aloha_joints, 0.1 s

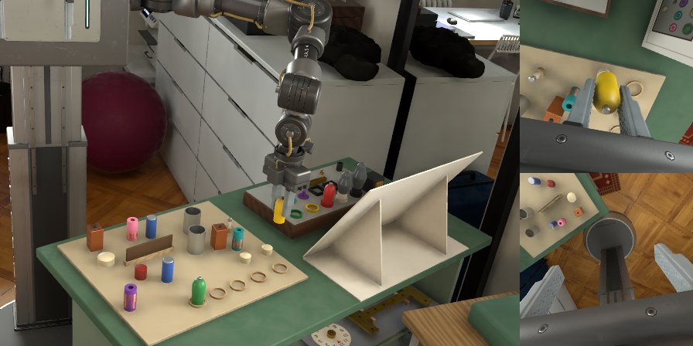R joints 130 11 -86 112 -84 41 -165, 383 -53 509, 0 0 -100, 0 -100 0, 110. L joints 89 59 -114 92 -65 -2 53, 480 479 126, 0 0 -100, 94 34 0, 28. Torso joints 894. Base. Camera 1734 -133 925, -82 35 -46, 34 93 12
[1.546, 1.026, -1.989, 1.602, -1.135, -0.028, 0.921, 0.25, 2.272, 0.187, -1.501, 1.962, -1.461, 0.711, -2.872, 1.00, 0.894, 0.000, 0.000, 0.000]

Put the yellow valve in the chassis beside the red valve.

[1.552, 1.159, -1.997, 1.629, -1.133, -0.034, 0.813, 0.00, 2.273, 0.187, -1.501, 1.962, -1.461, 0.711, -2.872, 1.00, 0.894, 0.000, 0.000, 0.000]
